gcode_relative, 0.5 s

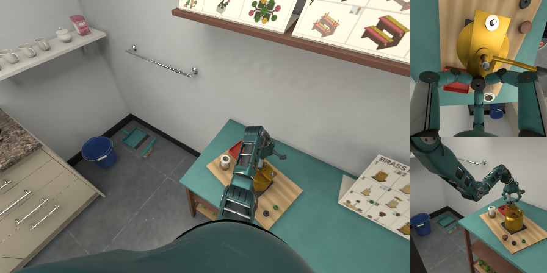R 602 -49 172, 0 1 -100, -68 74 1, 28, tips 0 -22 135, 19 11 135, -19 11 135. Base. Camera 100 27 918, 58 22 -78, 35 -93 0

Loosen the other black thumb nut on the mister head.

G91 G1 X-0.1 Y-1.0 Z0.2 A-0.2 B0.0 C-41.7 S7.9
M100 (thumb) 0.0 7.3 -2.6
M100 (index) -7.5 -4.7 -3.7
M100 (middle) 8.2 -4.5 -3.7
